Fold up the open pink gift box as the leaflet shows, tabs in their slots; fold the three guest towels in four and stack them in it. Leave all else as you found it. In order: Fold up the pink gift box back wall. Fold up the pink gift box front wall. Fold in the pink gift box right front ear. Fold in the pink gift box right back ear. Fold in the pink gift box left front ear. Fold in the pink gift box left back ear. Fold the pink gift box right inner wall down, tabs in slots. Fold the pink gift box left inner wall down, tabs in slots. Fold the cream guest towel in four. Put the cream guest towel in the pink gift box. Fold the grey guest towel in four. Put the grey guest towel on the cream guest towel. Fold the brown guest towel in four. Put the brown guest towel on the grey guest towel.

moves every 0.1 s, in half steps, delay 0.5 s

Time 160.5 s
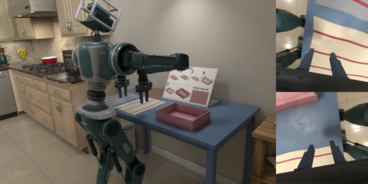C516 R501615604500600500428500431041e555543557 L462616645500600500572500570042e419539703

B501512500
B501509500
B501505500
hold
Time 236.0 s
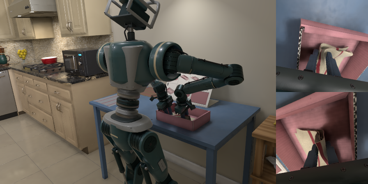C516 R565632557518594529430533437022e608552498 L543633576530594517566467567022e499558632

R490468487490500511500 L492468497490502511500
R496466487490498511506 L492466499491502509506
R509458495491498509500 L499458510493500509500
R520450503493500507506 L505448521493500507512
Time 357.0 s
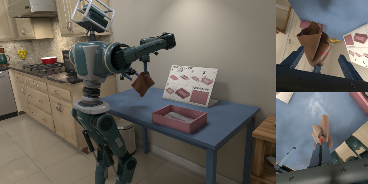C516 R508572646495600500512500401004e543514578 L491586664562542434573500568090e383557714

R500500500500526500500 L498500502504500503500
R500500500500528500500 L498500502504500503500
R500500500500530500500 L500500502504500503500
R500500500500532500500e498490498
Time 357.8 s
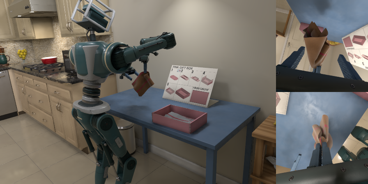C516 R508572646495600501479500402004e544513578 L490586665561547436573500569087e384555714

R500500500500532500500 L500500502502500502500
R500500500500530500500 L500500502502500502500
R500500500500528500500e496490501 L498500502504500503500
R500500500500526500500 L498500502504500503500
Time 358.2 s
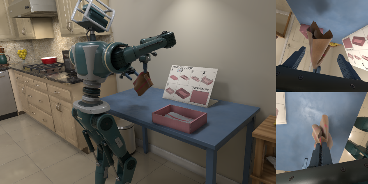C516 R508572646495600502456500410004e543512577 L490586665560549436573500568083e384554715

R500498500500522500500 L498500502502500502497
R500500500500518500500 L498500502502500502497
R500500500500516500500 L498500502504500503500
R500500500500510500500 L498500502504500503500
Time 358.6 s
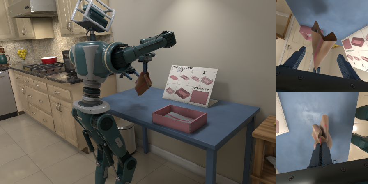C516 R508572646496600503437500422004e543511577 L489586665559551437573500568083e384553715

R500500500500506500500 L500500502502500502500
R500500500
hold
hold
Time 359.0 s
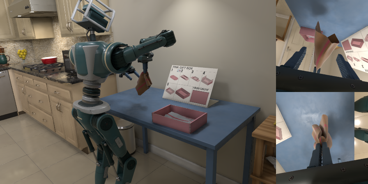C516 R508572646496600504426500432004e543510576 L489586666558553438573500568080e384552715

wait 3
L508504503496510499503
L515508508492518497506
L519510509491522495500
L519508509491522493503
L519508509491522493500e541518493
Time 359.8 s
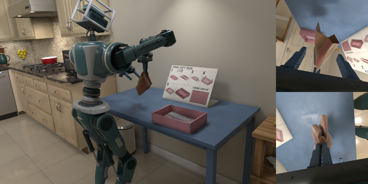C516 R508572646497600504425500434004e543510576 L489586666557554439573500568080e384552715

L519510509493522495503
L519510511493522495500
L517508510491522495503
L517508510491522495500
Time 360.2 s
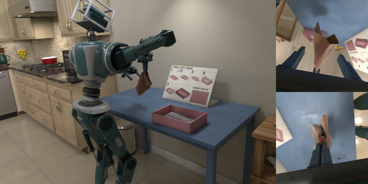C516 R508572646497600504425500434004e543510576 L492588667550549429581501558089e391557714

L517510508493520495500
L511506506496512497500
hold
L500500500500500500500
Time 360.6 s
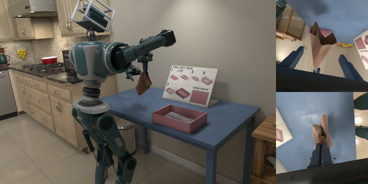C516 R508572646497600504425500434004e543510576 L496590670539543418590501544095e401561712

hold
hold
hold
hold
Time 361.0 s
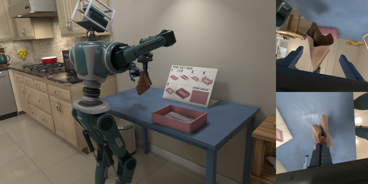C516 R508572646496600504425500434004e543510577 L499591671530538412595500533095e408563710

L501504490506498501500
L501508478512498504500
L502508472513498506500
L501508474513498506500
L501508474514498504500
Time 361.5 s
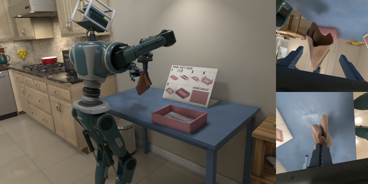C516 R508572646497600504425500434004e543510576 L499591671530538412595500533095e408563710

L501510474514498504500
L501510474513498506500
L501508476511498506500e507484505
L502504484
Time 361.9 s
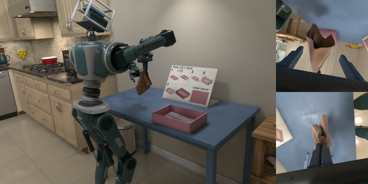C516 R508572646497600504425500434004e543510576 L499593666530545416594500534095e408561711

hold
hold
L500500502500500500491
hold
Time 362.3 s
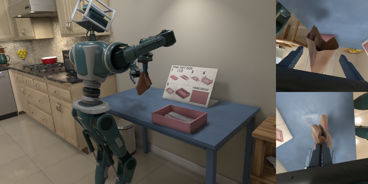C516 R508572646497600504425500434004e543510576 L499595661530554421593500535095e409559712

hold
hold
L498500500500500500491
hold
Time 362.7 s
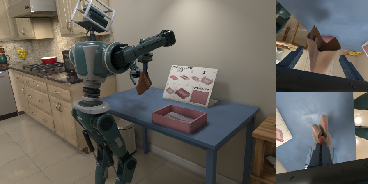C516 R508572646497600504425500434004e543510576 L500595660530556422593501536090e410559712

hold
L500500500500500500492
hold
L500500500500500500491
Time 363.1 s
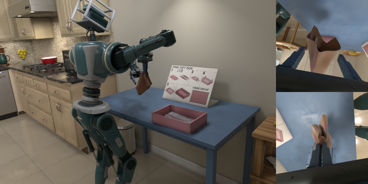C516 R508572646497600504425500434004e543510576 L500595660530556422593501536077e410559712

hold
L500500500500500500497
L500500500500500500490
hold
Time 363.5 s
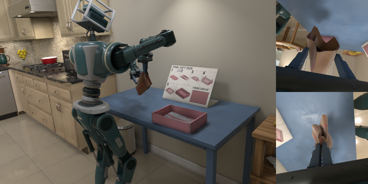C516 R508572646497600504425500434004e543510576 L500595660530556422593501536069e409559712

hold
L500500500500500500490
L500500500500500500490
hold
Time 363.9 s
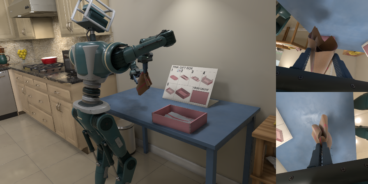C516 R508572646497600504425500434004e543510576 L500595660530556422593501536050e409559712

hold
L500500500500500500492
hold
hold
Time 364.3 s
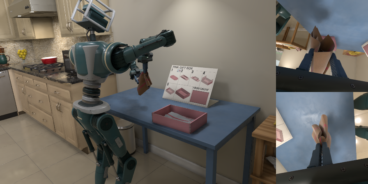C516 R508572646497600504425500434004e543510576 L500595660530556422593501536040e409559712

hold
hold
hold
hold
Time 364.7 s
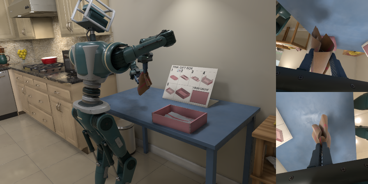C516 R508572646497600504425500434004e543510576 L500595660530556422593501536040e409559712

hold
L500500500500500500490
L500500500500500500490
hold
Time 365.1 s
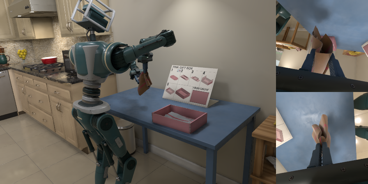C516 R508572646497600504425500434004e543510576 L500595660530556422593501536032e409559712

hold
hold
hold
hold
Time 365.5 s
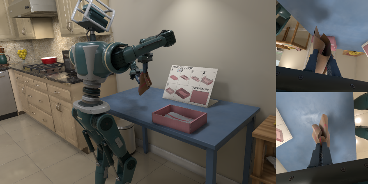C516 R508572646497600504425500434004e543510576 L500595660530556422593501536022e409559712

L500500500500500500503
hold
L500500500500500500497
hold
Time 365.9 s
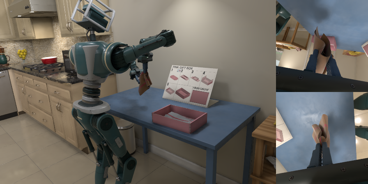C516 R508572646497600504425500434004e543510576 L500595660530556422593501536022e409559712

hold
hold
hold
hold
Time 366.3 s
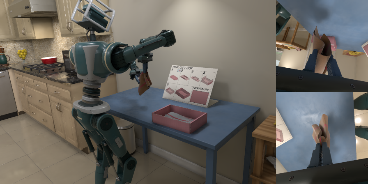C516 R508572646497600504425500434004e543510576 L500595660530556422593501536022e409559712

L500500500500500500503
hold
hold
L500500500500500500497
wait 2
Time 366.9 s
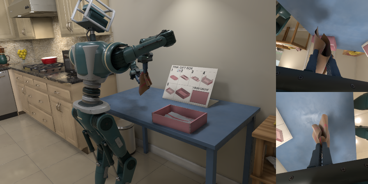C516 R508572646497600504425500434004e543510576 L500595660530556422593501536022e409559712

hold
hold
hold
L500500500500500500503
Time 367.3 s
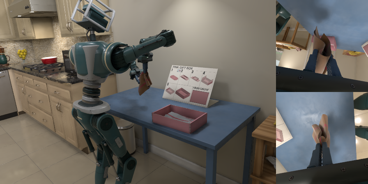C516 R508572646497600504425500434004e543510576 L500595660530556422593501536022e409559712

hold
L500500500500500500497
hold
hold
hold
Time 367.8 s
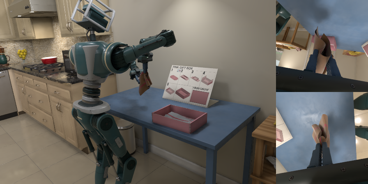C516 R508572646497600504425500434004e543510576 L500595660530556422593501536022e409559712

hold
hold
L500500500500500500503
L500500500500500500515
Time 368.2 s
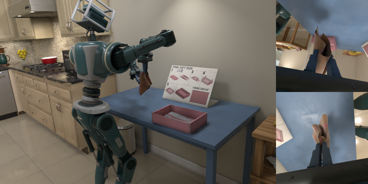C516 R508572646497600504425500434004e543510576 L500595660530556422593501536022e409559712

hold
hold
hold
L500500500500500500513
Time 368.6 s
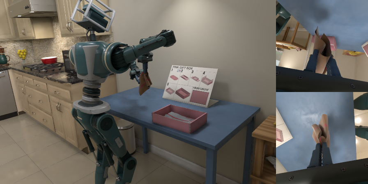C516 R508572646497600504425500434004e543510576 L500595660530556422593501536022e409559712

hold
hold
hold
L500500500500500500506
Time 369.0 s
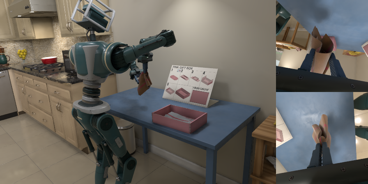C516 R508572646497600504425500434004e543510576 L500595660530556422593501536037e409559712

L499496504500494500500
L497492508500486500506
L492490511500480500500
L492488513500478500507
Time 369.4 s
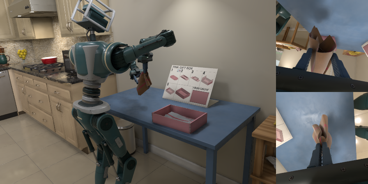C516 R508572646497600504425500434004e543510576 L500595660530556422593501536050e409559712

L494488513500478500500
L494488513500480500506
L492490513500480500500
L492490515500480500500
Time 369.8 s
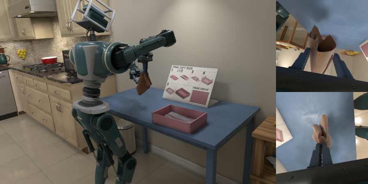C516 R508572646496600504425500434004e543510576 L499594661535556425591500542062e405558713

L495492509500486500500
L497496504500494500500
hold
hold
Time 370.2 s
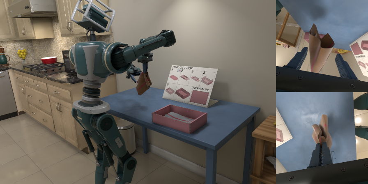C516 R508572646496600504425500434004e543510576 L498591664546556431583500556075e398556715

L500502498502492502515
L503502496504484503530
L503502496504482503500e495480505
L503504496504482503500
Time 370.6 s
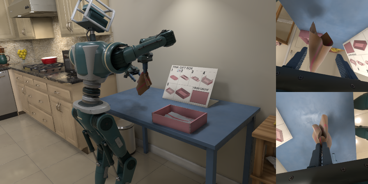C516 R508572646496600504425500434004e543510576 L496590665552556436578500563075e395554715

L507508493
L514514486
L516518484
L514516484500500500497
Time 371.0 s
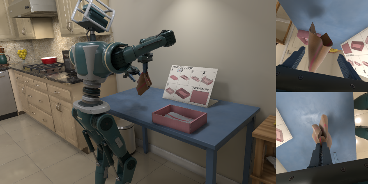C516 R508572646497600504425500434004e543510576 L497590665557558441572500570099e394552716

L504510486
L494504487
L487500488
L487498488500500500495
